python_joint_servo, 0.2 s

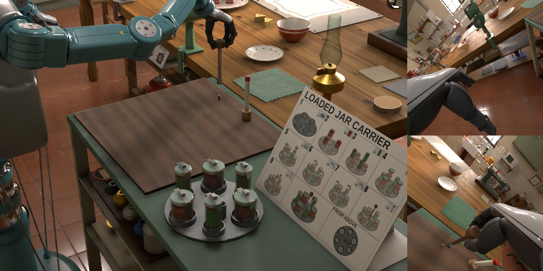R joints 84 14 -53 46 33 -74 40, 727 -217 218, 0 0 -100, 96 -28 0, 26, tips 15 26 124, 24 67 125, 6 67 125. L joints 15 15 11 132 11 -104 10, 435 333 137, 0 0 -100, -97 -23 0, 96, tips 15 12 123, 21 -106 124, 4 -106 125. Torso joints 300. Base. Camera -605 -1576 1036, 58 63 -52, 73 -68 -1
right.servo_j([1.468, 0.244, -0.933, 0.797, 0.582, -1.298, 0.705])
right.gripper.move(0.026)
right.move_thumb(0.015, 0.026, 0.124)
right.move_index(0.024, 0.067, 0.125)
right.move_middle(0.006, 0.067, 0.125)
left.servo_j([0.258, 0.259, 0.200, 2.304, 0.191, -1.818, 0.182])
left.gripper.move(0.096)
left.move_thumb(0.015, 0.012, 0.123)
left.move_index(0.021, -0.106, 0.124)
left.move_middle(0.004, -0.106, 0.125)
torso.move(0.300)
base.move(0.000, 0.000, 0.000)

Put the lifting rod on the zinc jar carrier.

right.servo_j([1.413, 0.408, -0.900, 1.079, 0.583, -1.450, 0.793])
right.gripper.move(0.011)
right.move_thumb(0.017, 0.049, 0.117)
right.move_index(0.022, 0.055, 0.122)
right.move_middle(0.006, 0.057, 0.121)
left.servo_j([0.257, 0.259, 0.199, 2.304, 0.190, -1.819, 0.183])
